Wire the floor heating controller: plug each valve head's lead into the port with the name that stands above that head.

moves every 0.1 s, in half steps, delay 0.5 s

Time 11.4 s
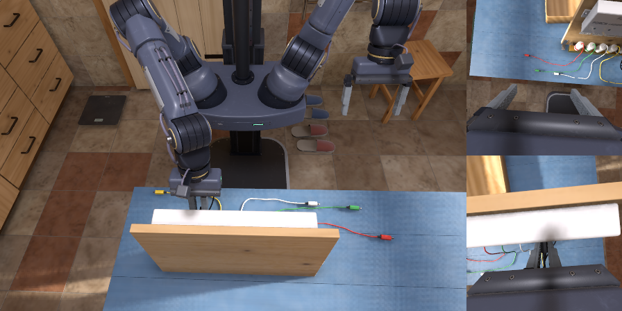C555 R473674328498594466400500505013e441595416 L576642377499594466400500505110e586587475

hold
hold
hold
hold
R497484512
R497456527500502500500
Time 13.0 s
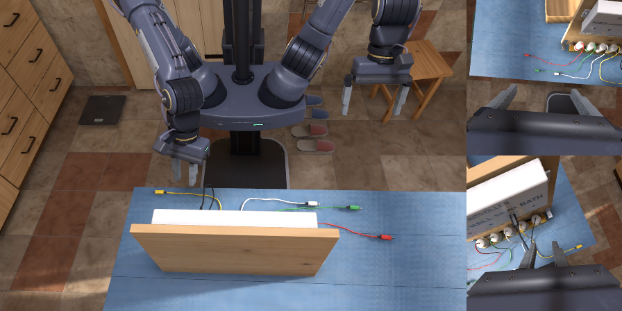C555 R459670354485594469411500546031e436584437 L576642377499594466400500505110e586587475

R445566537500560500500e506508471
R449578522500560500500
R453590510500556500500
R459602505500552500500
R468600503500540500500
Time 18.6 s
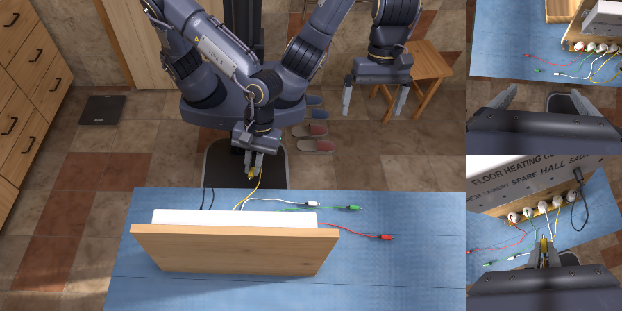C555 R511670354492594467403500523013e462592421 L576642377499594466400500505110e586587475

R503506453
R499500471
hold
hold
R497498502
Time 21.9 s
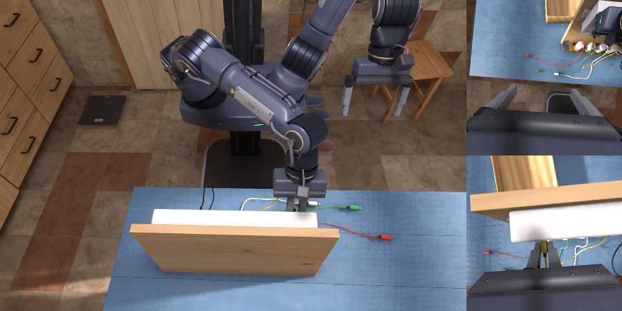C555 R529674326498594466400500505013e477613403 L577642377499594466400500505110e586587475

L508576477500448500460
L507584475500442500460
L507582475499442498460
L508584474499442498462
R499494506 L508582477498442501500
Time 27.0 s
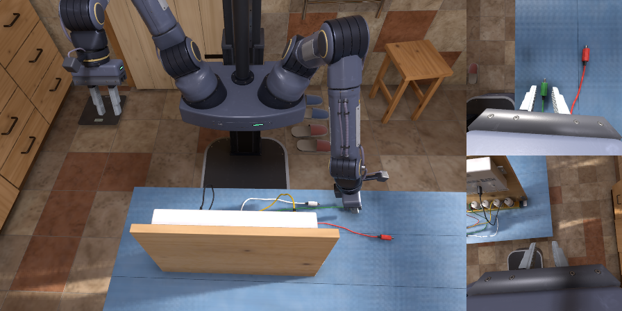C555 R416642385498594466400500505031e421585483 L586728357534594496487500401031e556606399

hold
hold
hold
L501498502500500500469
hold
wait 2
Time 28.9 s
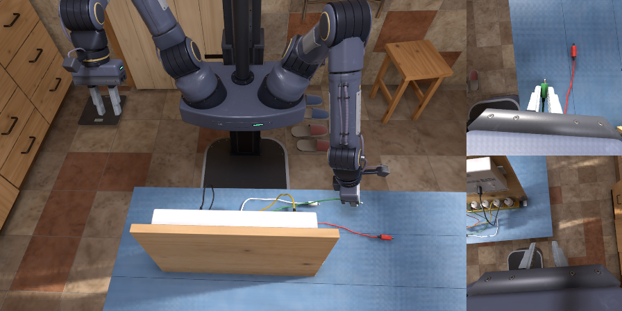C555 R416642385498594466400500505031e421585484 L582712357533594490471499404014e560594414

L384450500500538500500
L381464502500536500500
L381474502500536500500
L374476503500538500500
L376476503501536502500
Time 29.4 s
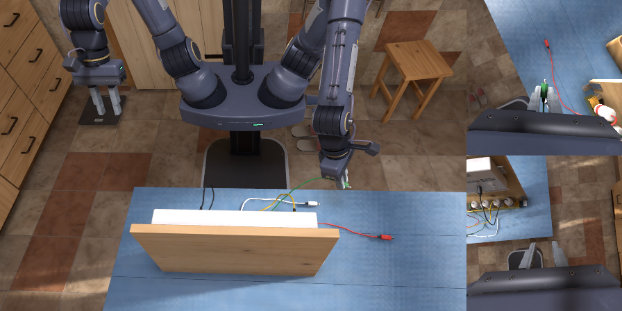C555 R416642385498594466400500505031e421585483 L562687356528594479441500419014e561585430

L379474503500534503500
L376474503498536501500
L376474503500536500500
L375476501500536500500
L376478499498536501500
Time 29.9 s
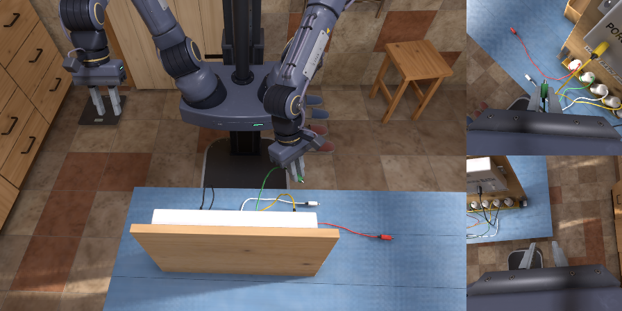C555 R416642385498594466400500505031e421585483 L532679356521594472419500442014e555584431

L379480493498534501500
L378486485501534502500
L383498468501530502500
L398512448498524501500
L424518436498516501500
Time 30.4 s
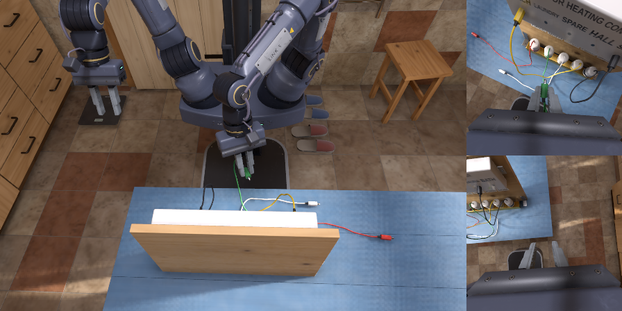C555 R416642385498594466400500505031e421585483 L495671357509594467403500475014e541587425

L452520431498510501500
L477514438
L492506451
L499500468
L501498487
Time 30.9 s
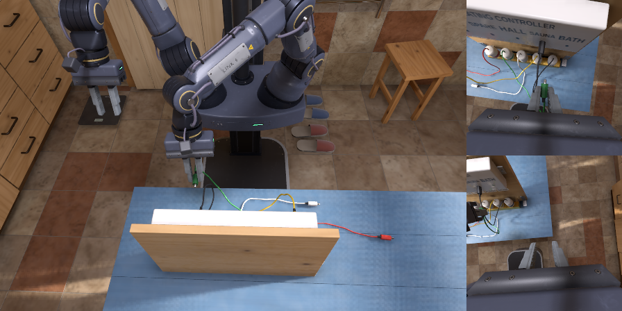C555 R416642385498594466400500505031e421585483 L466670350500594466400500500014e526596416

hold
hold
hold
hold
hold
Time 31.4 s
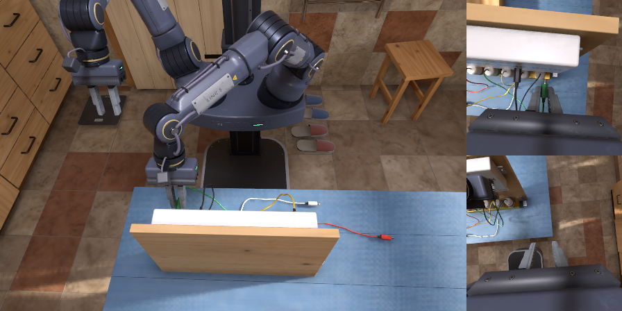C555 R416642385498594466400500505031e421585484 L459674335498594466400500505014e517607407

hold
hold
hold
L504498502
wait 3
L501498494
L502500489
L502500486
L501498487
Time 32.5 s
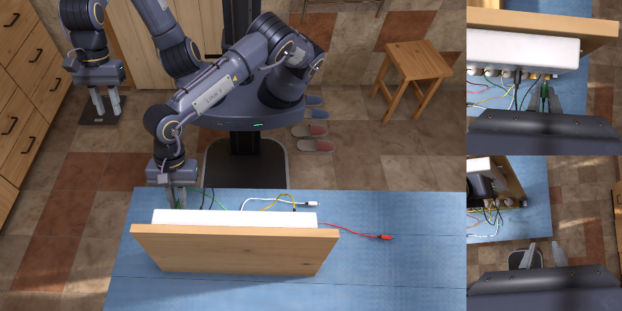C555 R416642385498594466400500505031e421585483 L459674334498594465400500505014e517607407

L500498490
L500498490
L503498488
L502500486
L503500483
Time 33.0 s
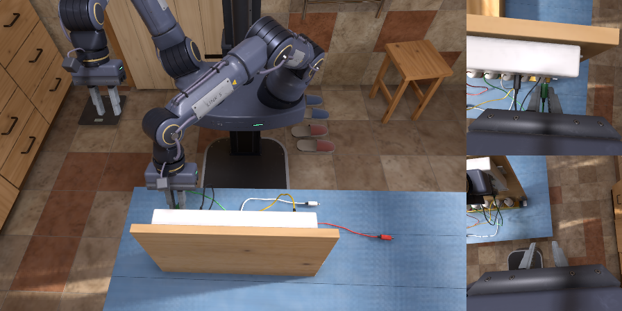C555 R416642385498594466400500505031e421585483 L459674331498594465400500505014e516610405

L503500480
L502500479
L503500480
L502500486
L503500490
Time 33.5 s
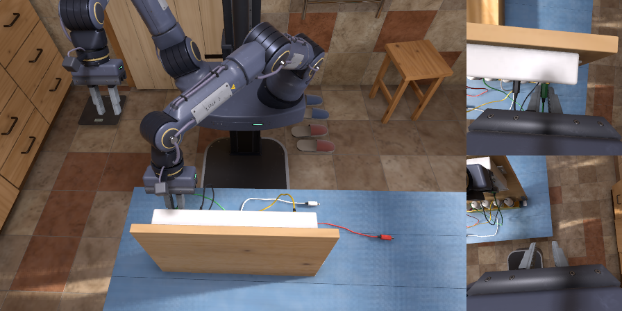C555 R416642385498594466400500505031e421585483 L458674330499594467400500505014e515613404

L503500498
L504500502
hold
L504500502
hold
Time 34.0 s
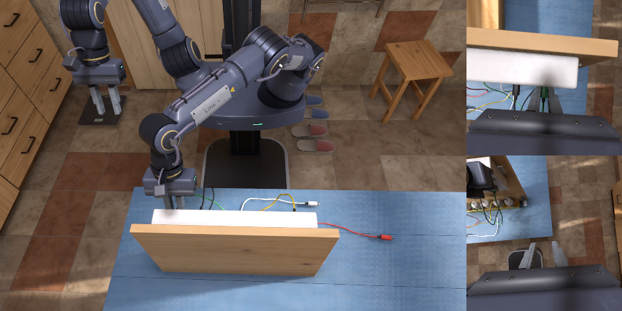C555 R416642385498594466400500505031e421585483 L458674329499594467400500505014e514614403

hold
L504500502500500500518
hold
hold
hold
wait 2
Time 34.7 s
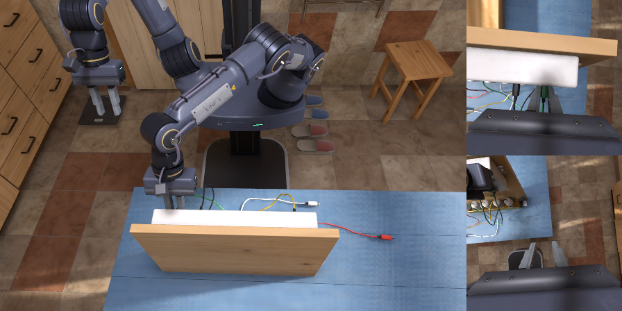C555 R416642385498594466400500505031e421585483 L458674329498594465400500505014e515612404

L503482510
L505456524
L525442538500490500500e529458523
L557450552500478500500e549440536
L587470558500466500500
L602492559500460500500
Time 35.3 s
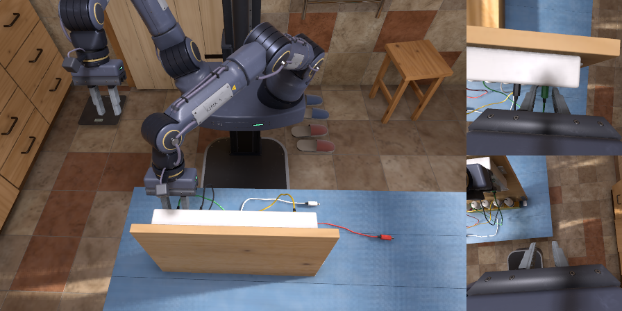C555 R416642385498594466400500505031e421585484 L459674329498594465400500505032e516611404

L610506556501456502500
L614510556501456502500
L612514552502456499500
L614518551502454499500
L614526548500452500500
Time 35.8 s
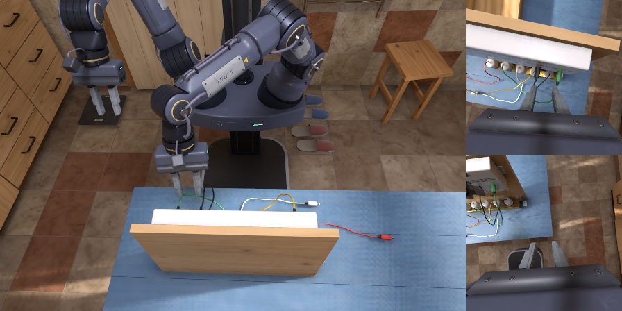C555 R416642385498594466400500505031e421585484 L472663341505594465401500486032e528596415

L614534541500452500500
L609544535502452499500
L607554529502450499500
L601562521500450500500
L599570515500452500500
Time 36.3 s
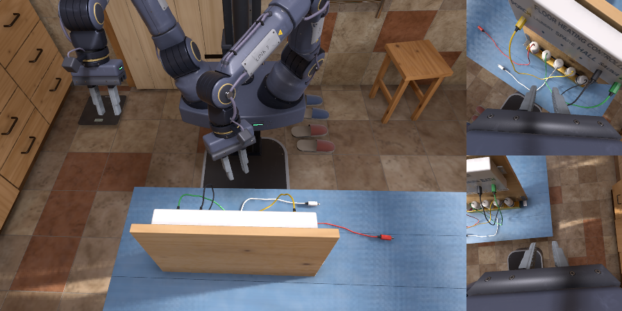C555 R416642385498594466400500505031e421585483 L502668355518594470415499447032e543586428

L592580508500454500500
L583586502500456500500
L572592500500460500500
L556596502500468500500
L537590500500476500500e483540438
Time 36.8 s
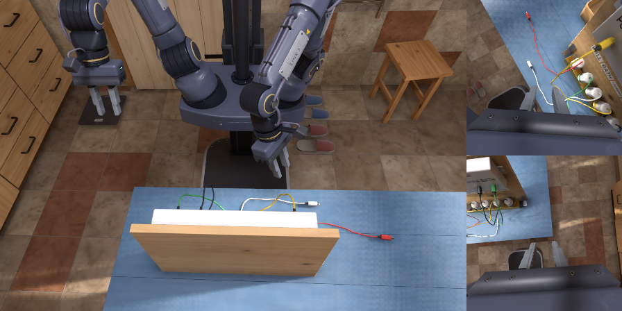C555 R416642385498594466400500505031e421585483 L531682362529594482448499414032e549585428

L524580500500482500500
L513564501500490500500
L506548501500494500500
L501528502498496501500
hold
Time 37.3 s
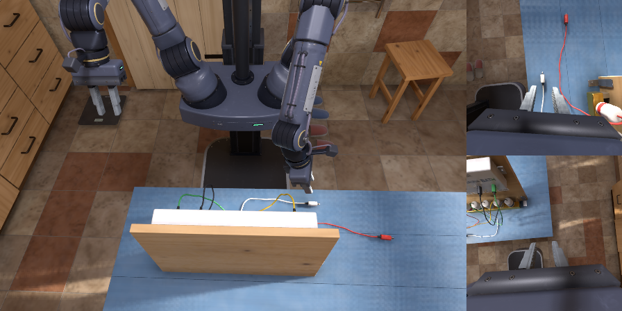C555 R416642385498594466400500505031e421585483 L549704362533594493480500402032e545591417

hold
L501498502
hold
hold
hold
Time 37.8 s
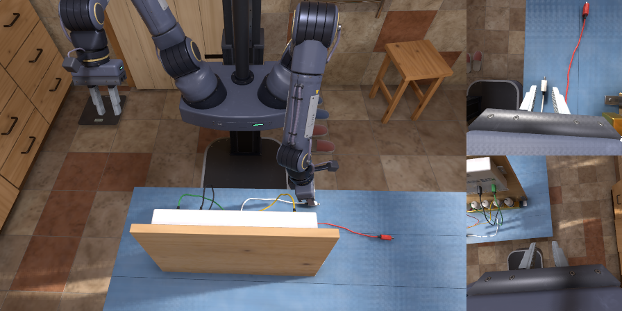C555 R416642385498594466400500505031e421585484 L552721362534594497491500400032e541600406

hold
hold
hold
L498500501
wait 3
L507524500
L512546499
L509548499
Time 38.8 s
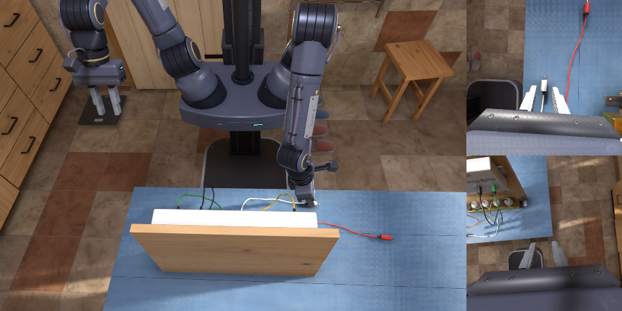C555 R416642385498594466400500505031e421585483 L552721362534594497490500400032e541600406

L503534500500500500500
L502520503
hold
hold
hold
hold
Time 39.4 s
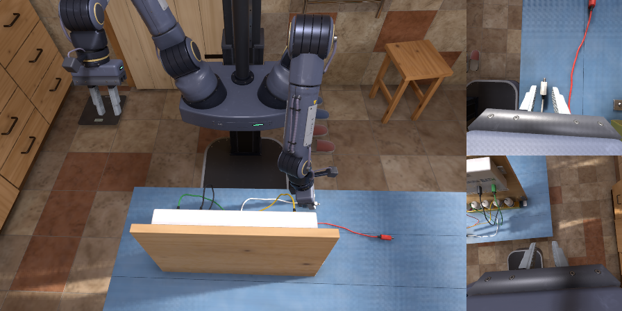C555 R416642385498594466400500505031e421585483 L554729362534594497490500400032e538606400

L500498500500500500469
hold
hold
hold
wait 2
L498484501500504500500
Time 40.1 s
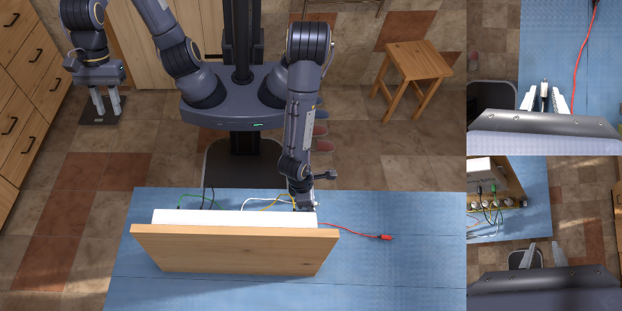C555 R416642385498594466400500505031e421585483 L554731362534594497490500400032e538606400

L497454500500512500500
L496422498500520500500
L495400496500524500500
L490390493500530500500e551442567
L484384492500536500500
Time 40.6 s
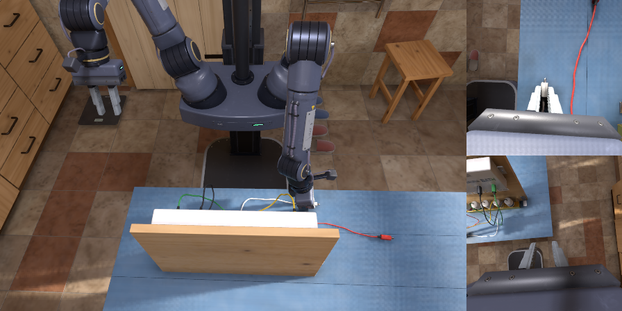C555 R416642385498594466400500505031e421585483 L554731362534594497490500400013e538606400

L481388491500544500500
L471394491500550500500
L467408492502554499500
L463424493502556499500
L460438492500556500500
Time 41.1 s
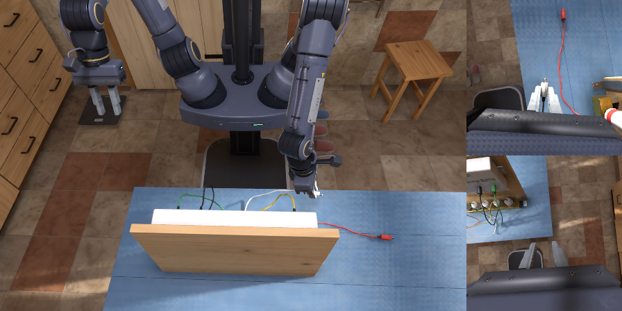C555 R416642385498594466400500505031e421585483 L551707360532594489468500405013e546593413

L460450492500556500500
L457458492500556500500
L456464490500554500500
L451468484500556500500
L445472475501556502500
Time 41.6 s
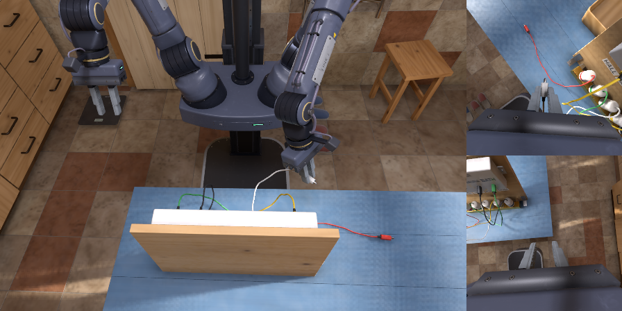C555 R416642385498594466400500505031e421585483 L541681357522594474424500435013e559584431

L442486461500550500500
L438504441498540501500
L445516434498528501500
L461516432500514500500
L479512444500504500500
